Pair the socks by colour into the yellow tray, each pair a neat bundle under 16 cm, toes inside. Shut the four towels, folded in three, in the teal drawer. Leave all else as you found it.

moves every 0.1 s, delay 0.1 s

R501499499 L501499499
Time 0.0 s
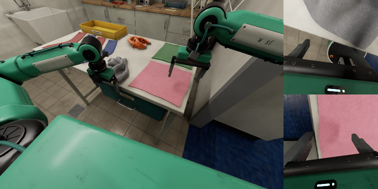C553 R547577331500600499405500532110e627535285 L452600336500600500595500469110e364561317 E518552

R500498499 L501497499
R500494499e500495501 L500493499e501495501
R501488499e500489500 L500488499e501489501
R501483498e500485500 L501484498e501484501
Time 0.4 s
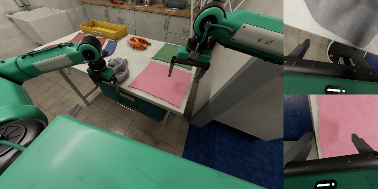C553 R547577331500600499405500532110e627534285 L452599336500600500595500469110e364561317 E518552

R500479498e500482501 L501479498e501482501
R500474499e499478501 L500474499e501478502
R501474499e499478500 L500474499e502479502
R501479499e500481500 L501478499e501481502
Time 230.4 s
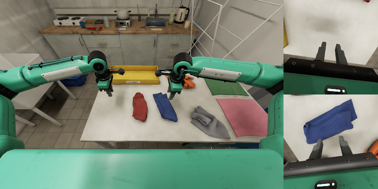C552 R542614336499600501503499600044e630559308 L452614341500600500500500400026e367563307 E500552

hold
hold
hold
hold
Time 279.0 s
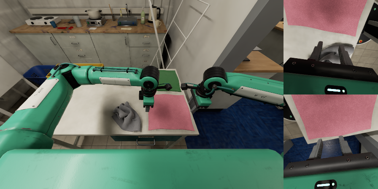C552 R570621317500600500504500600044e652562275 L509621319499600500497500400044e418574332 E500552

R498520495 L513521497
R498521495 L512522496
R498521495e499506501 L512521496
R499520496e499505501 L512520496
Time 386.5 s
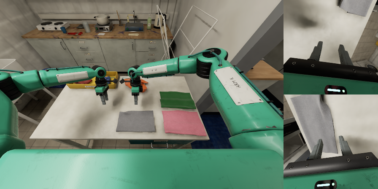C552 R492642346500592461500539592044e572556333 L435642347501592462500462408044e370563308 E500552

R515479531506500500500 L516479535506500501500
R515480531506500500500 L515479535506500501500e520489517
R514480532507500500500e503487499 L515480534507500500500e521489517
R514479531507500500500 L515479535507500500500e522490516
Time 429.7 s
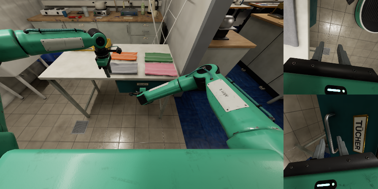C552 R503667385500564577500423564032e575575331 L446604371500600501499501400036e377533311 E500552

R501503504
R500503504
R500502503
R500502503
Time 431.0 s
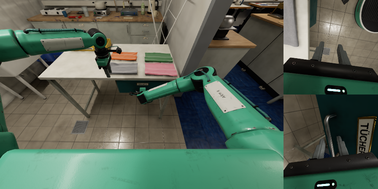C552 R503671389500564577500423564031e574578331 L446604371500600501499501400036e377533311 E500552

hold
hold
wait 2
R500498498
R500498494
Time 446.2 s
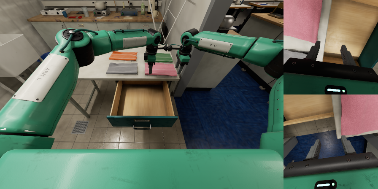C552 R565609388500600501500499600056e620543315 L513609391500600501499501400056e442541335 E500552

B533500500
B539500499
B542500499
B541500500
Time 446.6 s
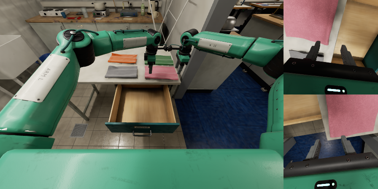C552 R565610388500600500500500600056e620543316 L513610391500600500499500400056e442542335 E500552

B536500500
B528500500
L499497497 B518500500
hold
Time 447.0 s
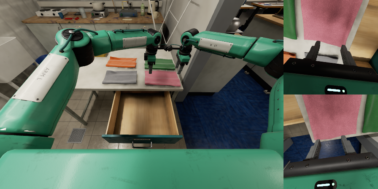C552 R565610387500600500501500600056e620542312 L513610390500600500499500400056e441541332 E500552

hold
R499503496500501500514 L498503497500501500506 B500500500
R499512498499503500500 L498512501499503500500
R500522500498505500500 L498522505498505500500
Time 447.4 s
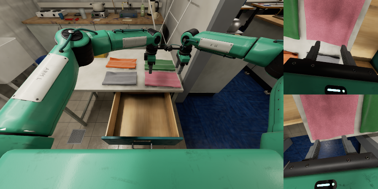C552 R565611387500600500502500600070e620544314 L513611391500600500498500400062e442543334 E500552

R500526499498506500500 L498525505498506500500
R500524496499505500500 L498523501498505500500
R500520496499504500500 L498520499499503500500
R500518497 L498518499500502500500e507511500
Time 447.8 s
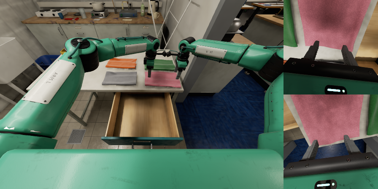C552 R565622386500600497510503599070e620549314 L513622392499600496490496401062e444551333 E500552

R499516499 L499516500
R499512500 L499512499
R499508499 L499508499
L498503499
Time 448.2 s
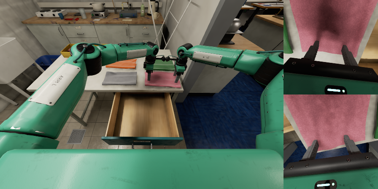C552 R565629386500600497511503599070e619552315 L512629393499600496489496401062e445554334 E500552

R499500499
R499499499
hold
hold
R499500499 L499500499
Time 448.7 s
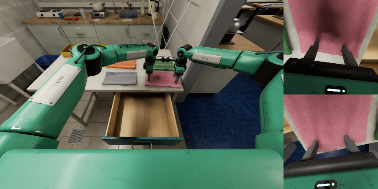C552 R565630386500600497511503599070e619552315 L512630393499600497489496401062e445554334 E500552

R499502499 L499502498
R499503499 L499503498
R499502499 L499503499
R499502499 L499503499
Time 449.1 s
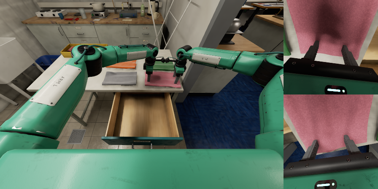C552 R565631386500600497511503599070e619553315 L512631393499600496489496401062e445555334 E500552

R499502498 L499502499
R499502498 L499503499
R500503499
hold
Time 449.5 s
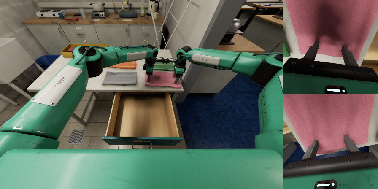C552 R565632386500600497511503599070e619554316 L512632393499600497489496401062e446556334 E500552

R499502499
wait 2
R500502499500500500490 L499503499500500500490
R500502499500500500490 L499503499500500500490
R500502499500500500490 L499502498500500500490
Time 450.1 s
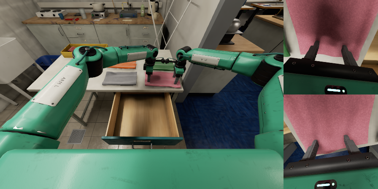C552 R565632386499600497511503599060e619554316 L513632393499600496489496401053e446556334 E500552

R499502500500500500490 L499503499500500500490
R499502500501500500490 L499503499501500499490
R500502499501500500490 L499502499501500499490
R500502499500501499490 L499503499500500500490
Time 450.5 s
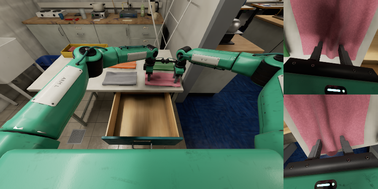C552 R565632387499600497511503599041e619554316 L512632393500600497489497401033e445556334 E500552

R500503500500501499490 L499503500500500500490
R500502500500500500490 L499503500500500500490
R500502500501500500490 L499503500501500500490
R500503500501500500490 L499503500501500500490
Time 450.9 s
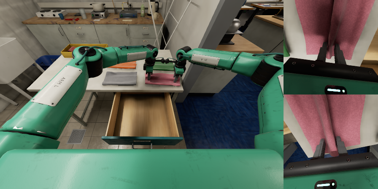C552 R565632387499600496511504599022e619554316 L513632393500600496489496401016e446556334 E500552

R500502500500500500490 L499503500500500500492
R500502500500500500490 L499503499500500500493
R500503499500500499493 L499503499500500500494
R500503499500500499493 L498503499500500500495
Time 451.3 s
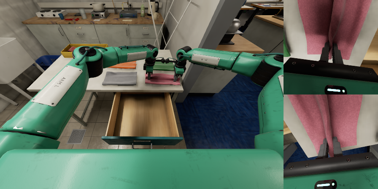C552 R565632387499600497511503599011e619554316 L513631393500600497489497401009e446556334 E500552

R500503500500500500495
R500503499500500500495
R500503499500500500495 L498503500
hold
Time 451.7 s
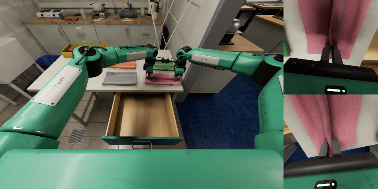C552 R565632387499600497511503599010e619554316 L513631393500600496489496401008e445556334 E500552

hold
R500502499
L499503499
hold
hold
L498503500
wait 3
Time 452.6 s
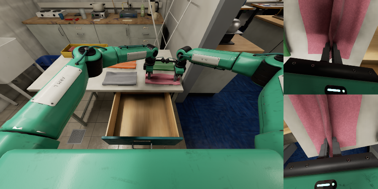C552 R565632387499600497511503599010e619554316 L513631393500600496489496401007e446556334 E500552

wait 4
R500499499 L498500499
R500495499 L498496499
R499489499 L498491500
R499484499 L499485499
R499481497 L499482496
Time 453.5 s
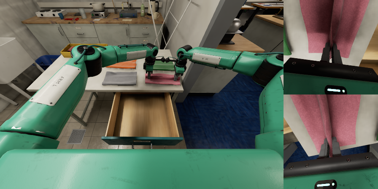C552 R565629386499600496511504599009e620552314 L512628393500600496489496401007e444553334 E500552

R499480496 L498481495
R498479495500500499500 L497481494500499500500
R497480493500499499500 L496481492
R496479491499498499500 L496479489499499500500e494487499
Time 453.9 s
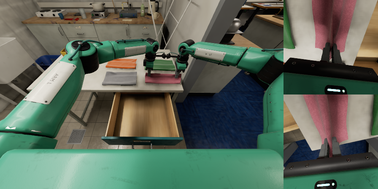C552 R564620385500600497511503599009e621548313 L512620391500600497490497401007e441549334 E500552

R496478490 L496478487499498501500
R496479488499499500500 L495479486
R495481487499499500500 L494481485499499500500
R493485483499499499500 L493485481
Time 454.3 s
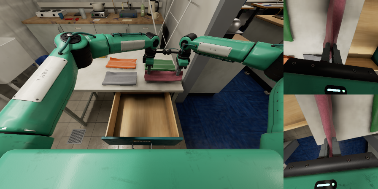C552 R563611380500600495509505600009e622544312 L510611386499600496492496400007e436542333 E500552

R491489479498499499500 L491490477498498500500
R489495474497499500500 L489495472497498500500e483493498
R488500470497499500500e504498496 L487499469497499500500e481494498
R488502468497499500500e504498496 L486501467497499500500e478496497
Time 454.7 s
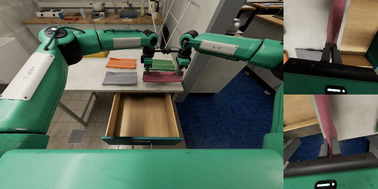C552 R559608371501600492507507599009e625542309 L507608375500600493494493400007e427538332 E500552

R487502467497499500500e504501497 L486503466496499500500
R487502467497499500500e504502497 L486503466496499501500
R487503467497499500500e501501499 L486503466497499501500
R487503466497499500500e501501499 L486503466497499500500
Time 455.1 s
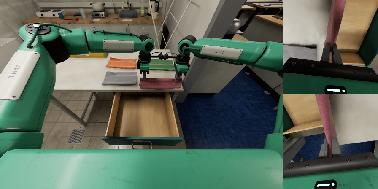C552 R554609356501599488505511599009e627542307 L501609360499599489495489401007e417536330 E500552

R486502466496499500500e502501499 L485503466496499500500
R487503466496499500500e501502500 L485503466496499500500
R487503467497499500500e501502500 L486503466496499500500
R488504467497499500500e499501501 L487504466496499501500
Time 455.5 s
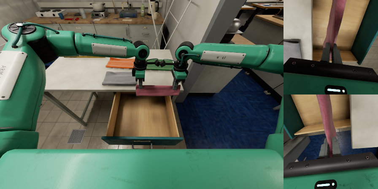C552 R548611342501599484504516599009e628542307 L495611346500599484497484401007e408536328 E500552

R488505468496499500500 L487505466497499501500
R489508469496499500500 L488508468496499501500
R491511470496500500500 L489511469495499500500
R493515471495500500500 L491515470495500500500
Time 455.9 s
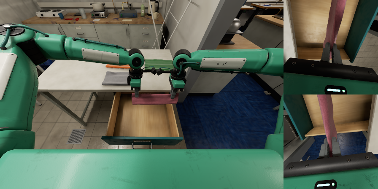C552 R543614328501598479502521598009e628544308 L490614331500598479498479402007e402538327 E500552

R494518472495499500500 L492517472495500501500
R494519473495499500500 L493518473495499501500e498511501
R494519473495500500500 L493519472495499500500e496511500
R495519473496500500500 L493519472495500500500
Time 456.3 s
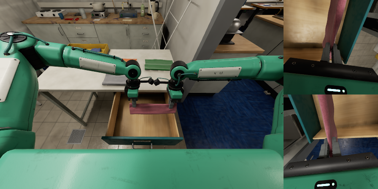C552 R540622316501596472502528596009e627549309 L487622319500596472499472404007e399543326 E500552

R495520474496500500500 L493519473495500501500
R495520475495499500500 L494519474496500501500
R495520477495499500500e493512506 L494520476496500500500
R497521482497500500500 L495521481496499500500
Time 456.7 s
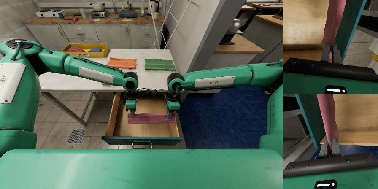C552 R537630305500594465501535594009e625554311 L485630307499594466499466406007e398549327 E500552

R498522486498500500500 L496522486e503512502
R499523491 L498523491e506510503
R500524495 L499524495e505516503
R501525497 L499525497e504517502
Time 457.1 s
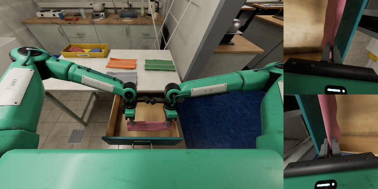C552 R536642299500593462501538593009e623561313 L484642302500593463500463407007e399556328 E500552

R501523498 L499523497
R501518498 L499518498
R500513498 L499513499
R500508499 L499508499
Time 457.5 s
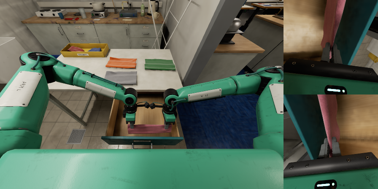C552 R536649298500593462501538593009e622565313 L484649300500593463500463407007e401560328 E500552

R501502500
R501500500
hold
hold
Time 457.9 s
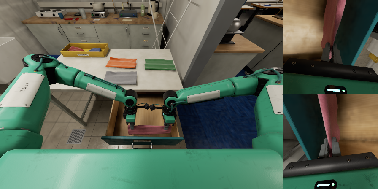C552 R537650298500593463501537593009e622565313 L484650300500593463500463407007e401560328 E500552

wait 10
R500502501 L499502500
R500506501 L500506500
R501510500 L500510500500501500500
R501512500 L501512500
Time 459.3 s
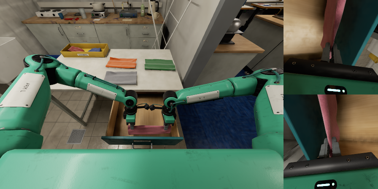C552 R536652298500593463501537593009e622567313 L484652300500593463500463407007e401562328 E500552

R501512501 L501512501
R500512502 L500512503499501501500
R500512504 L500511504
R500511506 L500511506500500500500
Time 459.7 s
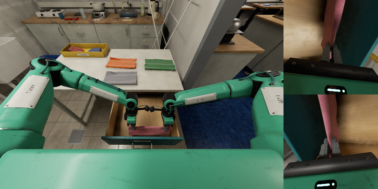C552 R537658299501593463501537593009e621570313 L484658301499593462499462407007e403566328 E500552

R500509508 L500510508
R500509508e495501503 L500509508
R500509508 L500509507
R500509509 L499509508
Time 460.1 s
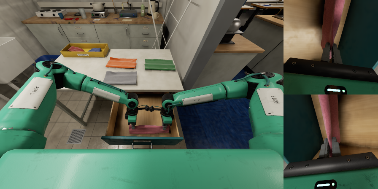C552 R537663303501593463501537593009e619572314 L485663305499593462499462407007e404569328 E500552

R500509508 L499509509
R500508508 L500508509
R500508509 L500508509
R499507510 L500508509e504503501
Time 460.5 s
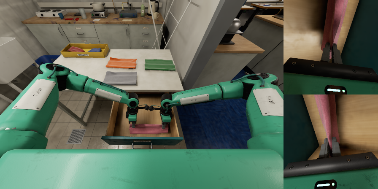C552 R537667307501593463501537593009e618574315 L485667309499593462499462407007e405571328 E500552

R499507510 L500508509e504502501
R500507509 L500507509
R500506507 L500505507
R500504505 L500504505
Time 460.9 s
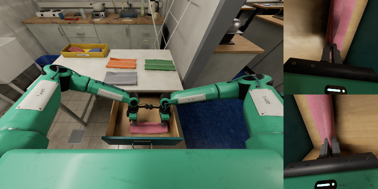C552 R537671311501593462501538593009e616576315 L485671313499593462499462407007e406573328 E500552

hold
hold
L499499499
hold
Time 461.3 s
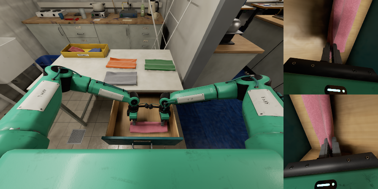C552 R537672312501593463501537593009e616576315 L484672314499593462499462407007e406573328 E500552

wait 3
R500500500 L500500499
R500501500 L500501500
R499502500 L500502501
R499503501 L500503501
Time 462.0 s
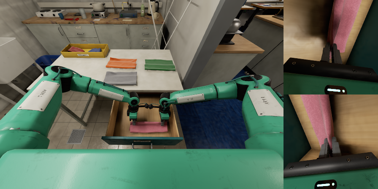C552 R537673313501593463501537593009e616576316 L485673315499593462499462407007e406574328 E500552

R500504502 L499504501
R500504501500500501500 L499504502
R499504501 L500504502
R499504502 L500504501
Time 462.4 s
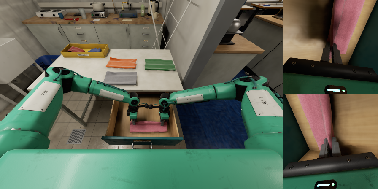C552 R537675314500593463500537593009e615577315 L484675316499593462499462407007e407575328 E500552

R499504502 L500504501
R500504501 L500504502500499499500
R500498498 L499498499500500500500
hold
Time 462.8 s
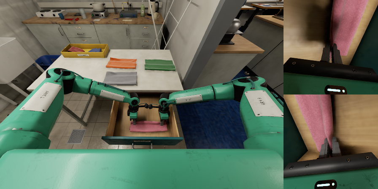C552 R537675314500593462500538593009e615578316 L485676316499593462499462407007e407576328 E500552

L500499498
hold
hold
hold
R500498502500500500531 L500498502501499499534
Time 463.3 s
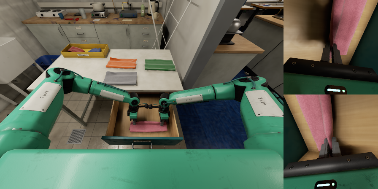C552 R537675314500593463500537593009e615578316 L485675316499593462499462407007e407576328 E500552

R500497505 L500497505
R499497506 L499497506500499499500
R499498505 L499498506
R500498505 L500498505
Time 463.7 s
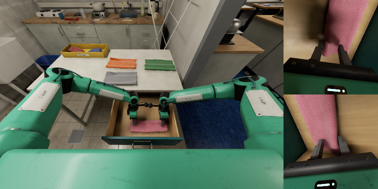C552 R537675316500593463500537593040e615577316 L484674319501593463500463407041e406576328 E500552

R500498505 L500498505
R500499503
hold
hold
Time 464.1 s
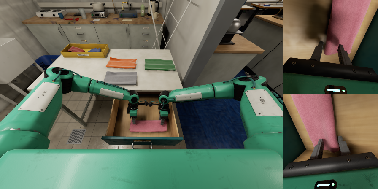C552 R537674318500593463500537593040e615577316 L484674320501593463500463407041e406576328 E500552

R499495503 L500496504
R499492507 L501492507500501501500
R499494505 L501494505
hold
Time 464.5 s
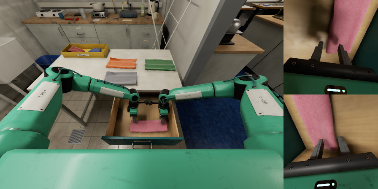C552 R537672320500593462500538593040e614576316 L485672323500593463499463407041e407574328 E500552

hold
R500492500501500499500 L499492499501500500500
R500484501502501499500 L499484500502500500500
R500475501504501500500 L499476501503500500500e495483501
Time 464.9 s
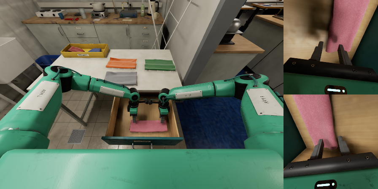C552 R537669321500593464501536593040e615574316 L485669323500593464499464407041e406572328 E500552

R499469501504500500500 L498470502504500500500e493476501
R496464503505500500500 L496464503505500500500e492473500
R493462505505500500500 L494462505505500500500
R491459507505500499500 L491460507505500500500
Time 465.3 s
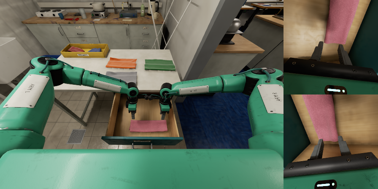C552 R535654323500596471501529596040e618565316 L483654325500596471499471404041e402560328 E500552

R488458508506500499500e496473505 L489458508506500500500
R486456509506500500500 L488456509506500500500
R485455510506500500500 L486455511506500500500e483468490
R484458513506500500500 L485458514506500500500
